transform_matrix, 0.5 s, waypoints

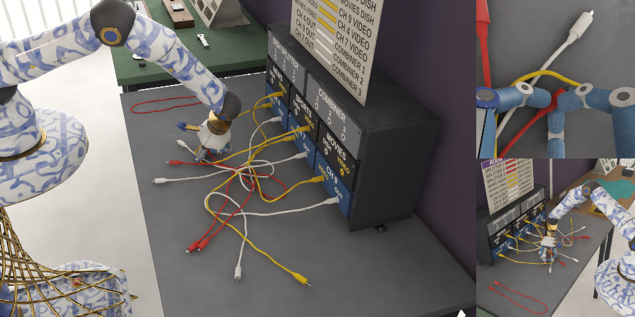R 547 3 826, -11 50 -86, 76 60 25, 10, tips 0 -14 132, 10 5 129, -12 7 133. Base. Camera 318 -1071 1628, 23 76 -60, 96 -29 -1
matrix: -0.643 0.757 -0.115 0.547 0.623 0.604 0.497 0.003 0.446 0.248 -0.860 0.826; gripper: 0.010; thumb: 0.000 -0.014 0.132; index: 0.010 0.005 0.129; middle: -0.012 0.007 0.133
base: 0.000 0.000 0.000

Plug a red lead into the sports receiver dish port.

matrix: -0.594 0.800 -0.080 0.551 0.678 0.552 0.486 0.001 0.433 0.235 -0.870 0.859; gripper: 0.000; thumb: 0.000 -0.009 0.129; index: 0.005 0.002 0.128; middle: -0.005 0.003 0.128
